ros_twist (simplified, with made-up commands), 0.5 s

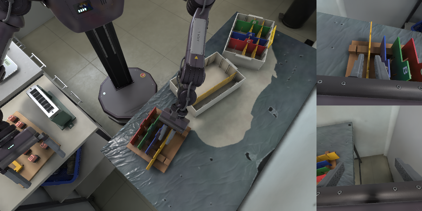R 600 -358 289, 75 23 -63, 28 -96 -1, 110. L 655 18 103, 36 -67 -65, -88 -47 0, 22. Base. Camera 816 -54 825, -39 15 -91, 47 88 -5

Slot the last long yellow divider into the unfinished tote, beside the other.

right_twist: {linear: {x: 0.000, y: 0.000, z: 0.000}, angular: {x: 0.00, y: 0.00, z: 0.00}}
right_gripper: {position: 0.110}
left_twist: {linear: {x: -0.001, y: 0.000, z: -0.049}, angular: {x: 0.06, y: 0.02, z: -0.01}}
left_gripper: {position: 0.022}
cmd_vel: {linear: {x: 0.000, y: 0.000}, angular: {z: 0.000}}
